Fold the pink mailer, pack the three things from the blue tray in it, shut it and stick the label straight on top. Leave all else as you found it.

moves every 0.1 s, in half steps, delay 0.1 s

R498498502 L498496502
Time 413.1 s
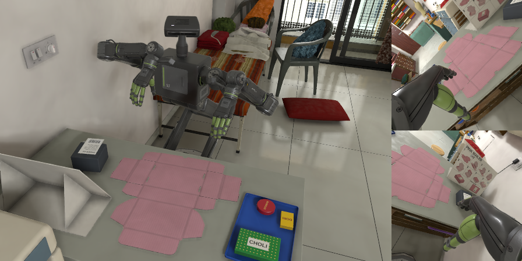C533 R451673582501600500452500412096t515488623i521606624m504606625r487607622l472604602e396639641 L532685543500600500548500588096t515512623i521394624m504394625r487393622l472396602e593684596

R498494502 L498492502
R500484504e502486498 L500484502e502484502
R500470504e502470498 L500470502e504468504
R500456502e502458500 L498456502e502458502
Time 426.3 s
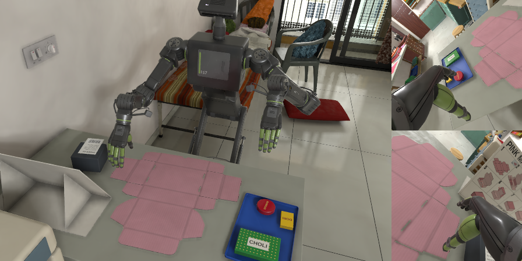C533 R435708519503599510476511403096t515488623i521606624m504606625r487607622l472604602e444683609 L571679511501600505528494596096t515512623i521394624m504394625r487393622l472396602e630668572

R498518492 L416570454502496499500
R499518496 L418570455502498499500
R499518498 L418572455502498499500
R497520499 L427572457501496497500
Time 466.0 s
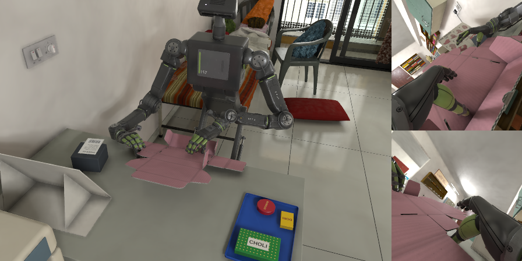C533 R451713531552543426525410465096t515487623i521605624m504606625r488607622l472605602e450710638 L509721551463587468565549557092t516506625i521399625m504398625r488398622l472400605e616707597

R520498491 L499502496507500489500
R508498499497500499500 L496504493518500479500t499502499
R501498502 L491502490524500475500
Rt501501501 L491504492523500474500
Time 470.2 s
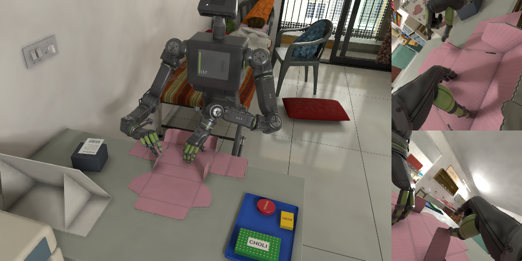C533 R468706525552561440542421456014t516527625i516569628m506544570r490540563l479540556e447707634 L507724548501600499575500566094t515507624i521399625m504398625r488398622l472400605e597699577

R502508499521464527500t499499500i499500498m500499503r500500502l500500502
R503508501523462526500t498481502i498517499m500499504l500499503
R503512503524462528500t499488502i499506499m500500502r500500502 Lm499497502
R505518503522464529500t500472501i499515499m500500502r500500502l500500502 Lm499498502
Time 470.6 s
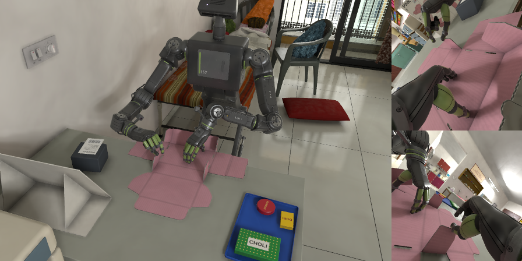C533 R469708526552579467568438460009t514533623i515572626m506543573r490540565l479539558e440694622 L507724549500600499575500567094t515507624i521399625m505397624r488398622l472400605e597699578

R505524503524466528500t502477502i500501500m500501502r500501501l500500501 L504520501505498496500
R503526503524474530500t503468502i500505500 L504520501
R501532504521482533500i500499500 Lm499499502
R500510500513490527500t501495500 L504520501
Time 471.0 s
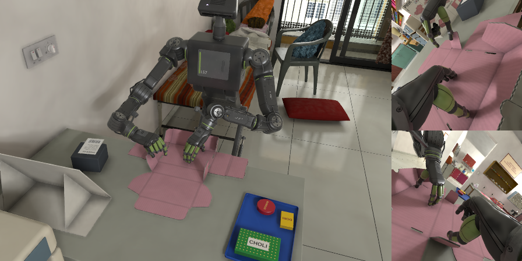C533 R468712528535593494589465470041t516505624i515579626m506544575r490540566l479539560e442678607 L507724549499600499574501567094t515508624i521399625m504398625r488398622l472400605e597699578

R500504500510496524500t499510500i500496500 Lm499499502
R500504500509498520500t499513500i500496500
R501504502509498520500t499513500i500495500 L507520502504498494500
R501504502507500521500t500503500i500495499m500500499
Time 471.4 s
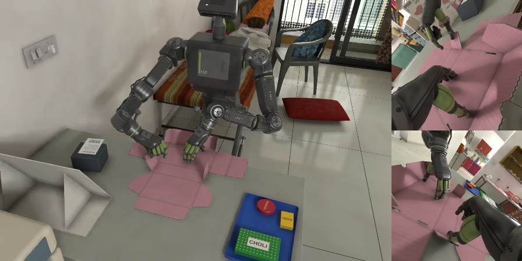C533 R468714529521598501593480470030t515515624i515575626m506544575r490540566l479539560e442675605 L507724549499600499574502567094t515508624i521399625m504398626r488398622l472400605e597699578

R500504500507500521500t501511498i502485497m500500497r500500498l500500498 L507520502506498494500
R500506500508498518500t500503500i500495500m500499500r499500500l501500500 Lt499500500m498500501
R501504502507498516500t500503500m500500501r500500501l500500501 Lm498501501
R501502502504500511500t500501501l500500501
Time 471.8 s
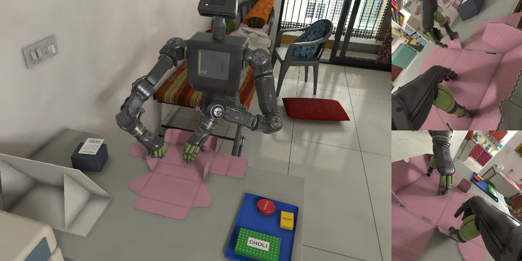C533 R467715529506600507595496471017t515523624i516566625m506543573r490540565l479539559e444672603 L507724549499600499574502567094t515507624i521399625m505397625r488398622l472400605e598699578

Rt499503500 Lm498502501
Rt500508499i501491498m500500499r500500499l500500499
Rt501518495i502481494m500500497r500500497l501500497
Rt500505499i500496499m500500499r500500499l501500500 Lm498503502
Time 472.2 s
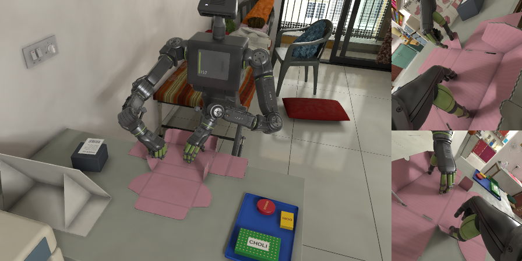C533 R467715529503600508595500470010t515528624i516563624m506544573r490540566l478539559e444672602 L507724549499600499574502567094t515507624i521399625m504397625r488398622l472400605e598699578

Rt500494501i499509502m500500501r500500501l500500501
Rt499490503
R503498501 Lt500501500m498504502
Rm500500501
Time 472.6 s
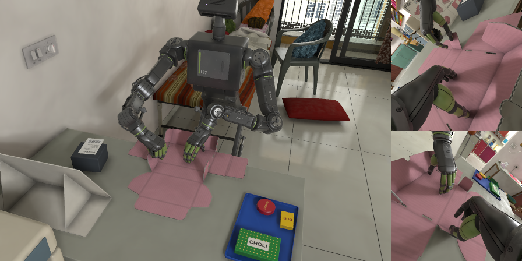C533 R467715529503600508595500470013t515527624i516566625m506544574r490540566l478539559e444672602 L507724549499600499574502567095t515507624i521399625m504397625r488398622l472400605e598699578

hold
Lt501500500m498504502
Rt500502500 Lm498505502
R498498501t500504500i499497500
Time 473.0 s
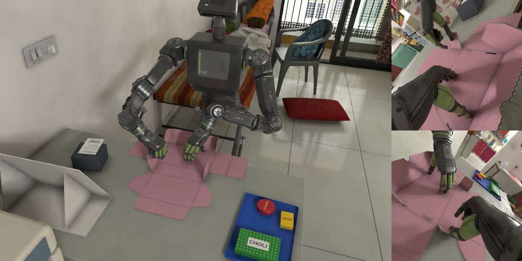C533 R467715529503600508595500470014t515526624i516567625m506544574r490540566l478539559e444672602 L507724549499600499574502567095t515508624i521399625m504397625r488398622l472400605e598699578

R494498500t500505500
R490498501500498500500t500505500i500496500 L507520502504496494500
R490498501t500504500i500496500 Lt501499500m498506502
R490498501t500504500i500496500
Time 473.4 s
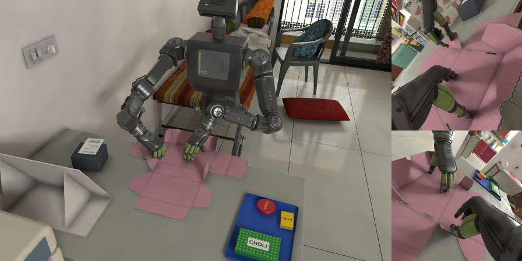C533 R465715529503600508596500471007t515532624i515564625m506544574r490540566l478539559e444671602 L507724549499600498574502567095t515508624i521399625m504398625r488398622l472400605e598700578

R490498501t500504500i500496500 L509520501506498494500
R494498500t500504500i501496500
Rt500504500i501496500
R500498500501498502500t500504500i501496500 Lm498507501
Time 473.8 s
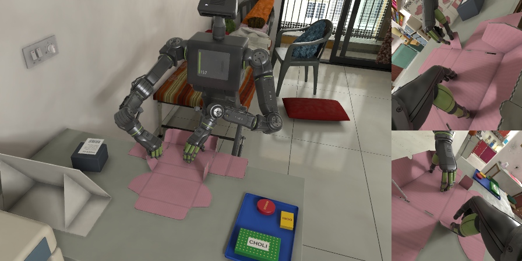C533 R463715529503600508596499471000t515536624i516559625m506544574r490540566l478539559e443670602 L507724549499600498574502567095t515508624i521399625m504398625r488398622l472400605e598700578

Rt500504500i500496500
R503498501500500500500t500505500i500496500 Lt501498500m498507502
Ri500495500
R500498500t500502500i500497500
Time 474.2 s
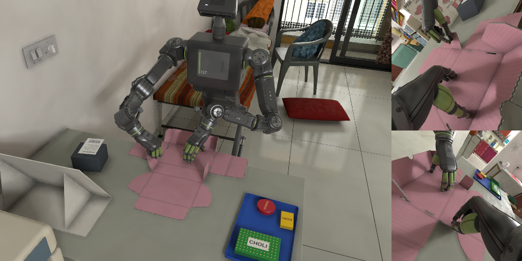C533 R463715529502600508596500472000t515541625i516555626m506544574r490540566l478539559e444670602 L507724549499600499574502567095t515508624i521399625m504398625r488398622l472400605e597700578

R500498500t500507498i501494498m500500499r500500499l501500499 Lt500497501m498508502
Rt500507498m500500497r500500497l501500497 Lt500496501
hold
Rm500500497r500500497
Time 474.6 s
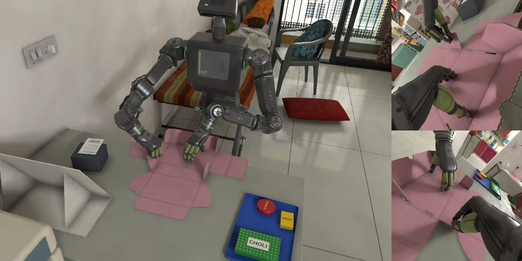C533 R463715529503600508596500472000t515542625i516553626m506544573r490540564l479539558e444670602 L507724549499600499574502567093t515507624i521399625m504397625r488398622l472400605e598700578

Rm500500497r500501498l500501498 Lm498509502
R502496506492500502500m500500497r500501498e480510517
R505494515481500506500t501504498e459530541
R507492523473500509500
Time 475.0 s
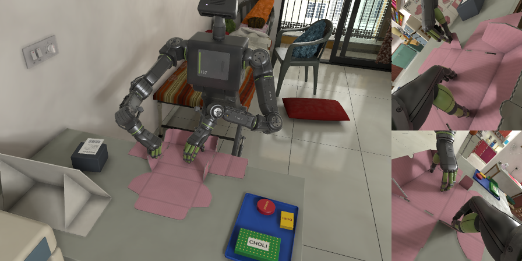C533 R463715530501600504596500472000t515543625i516554626m506544569r490541561l479540555e442671603 L507724549499600499574502567093t515506624i521399625m504398625r488398622l472400605e597699578

R511492526467500509500t500504498 Lm498510502
R511492528465500509500i501496499
R512494530465500509500
R512496530465500507500 Lm499510503
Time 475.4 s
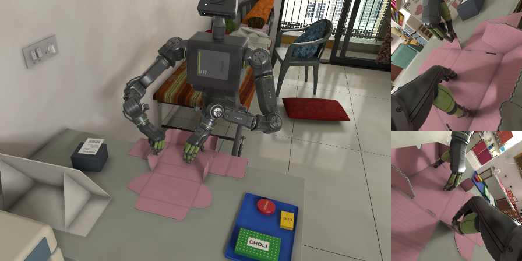C533 R465713535493598479596500471000t515542624i517553626m506544569r490541561l479540555e432680617 L507724549499600499574502567092t515506624i521399625m504398625r488398622l472400605e597699578

R511500532465500507500
R511502534467498509500
R513504534467498509500 Lm498510502
R514510536468500506500
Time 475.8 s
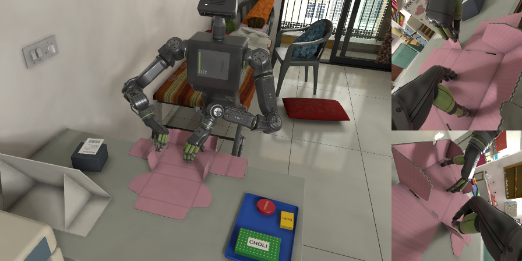C533 R467713541487588454596499472000t515542624i517553626m506544568r490541561l479540555e426687632 L507724549499600498574502567091t515505624i521399625m504398626r488398622l472400605e597699578

R514516542472500503500
R514524542475498502500
R512532536482498502500t500504499 Lm499511501
R508524525490498501500
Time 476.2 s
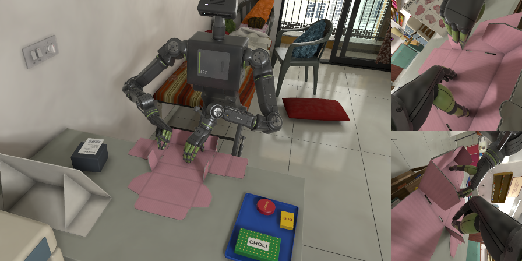C533 R469717549486576437596496473000t515542624i517553626m506544568r490541561l479540555e423693648 L507724549499600498574502567091t515505624i521399625m504398626r488398622l472400605e597699578

R505510509
R502502499500500500500
Ri501497499
hold
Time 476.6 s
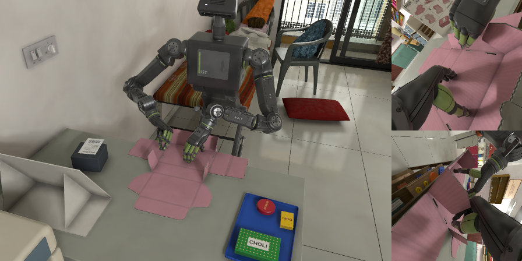C533 R470719551486574434596495474000t515542624i517553626m506544568r490541561l479540555e423694653 L507724549499600499574502567091t515505624i521399625m504398625r488398622l472400605e597699578

Rt500504498
R501494497502500499500t500503498
R499476485516502499500t500500499i500500499m500500501r499500501l500500501 Lt501499500
R495460472530504496500t500493500i499505500m500500504r500499503l500500502
R491454467534504495500t500488500i499511500m500500506r500499505 Lm499512501
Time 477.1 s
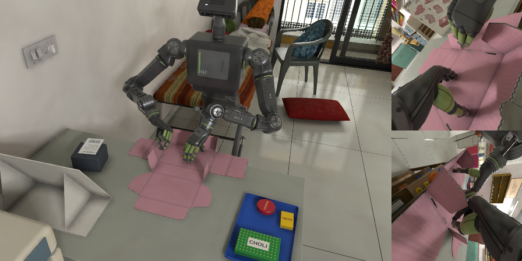C533 R469716549486579441596497473000t515541624i517554625m506544569r490541562l479540556e423692645 L507724549499600498574502567091t515505624i521399625m504398625r488398622l472400605e597699578

R487458466536504495500i498509500r500499503l500500502 Lt501499501
R484464465535502493500t500489500i498510500r500500502l500500502 Lt501498501
R484468463535502491500i499507500
R481474462535500491500t500493500i499507500 L509520503m499511502
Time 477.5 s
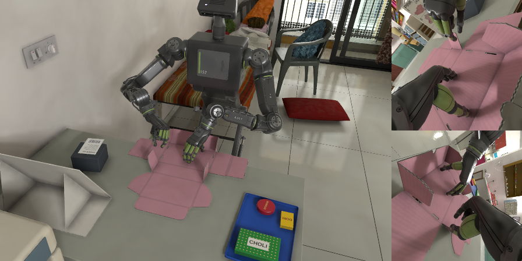C533 R466709543489592462595499470009t515529624i515564625m506544574r490540565l478540558e424686632 L507724549499600499574501567092t515505625i521399625m504399625r488398622l472400605e597699578

R481480462535500491500t500494500i500507500l500499501
R481490462533498491500t500495501
R482498464533496491500t500496501i500504500
R484502465531496492500
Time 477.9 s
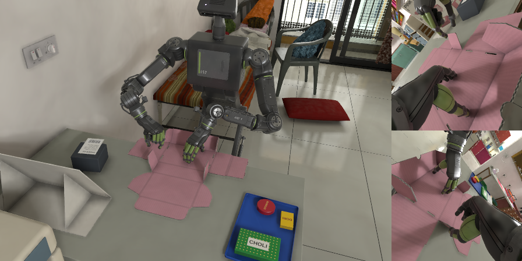C533 R462706536496599487595500470022t515522624i515573626m506544575r490540566l478539559e430677616 L507724549499600499574501567091t515505625i521399625m504399625r488398622l472400605e597699578

R486504469529496493500
R492504482520498496500
R498502494
Ri500499500
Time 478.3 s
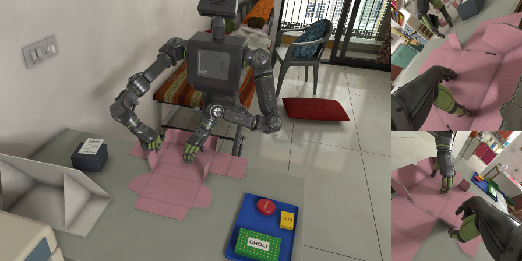C533 R460707530503600508596500473025t515519625i515575626m506544575r490540566l478539560e440666602 L507724548499600499574501567091t516505625i521399625m504399625r488398622l472400605e597699578

hold
Rt500504500i500497500 Lm499511502
R502510499i500497499m500500499l501500500
R504526499t500502500i500498500
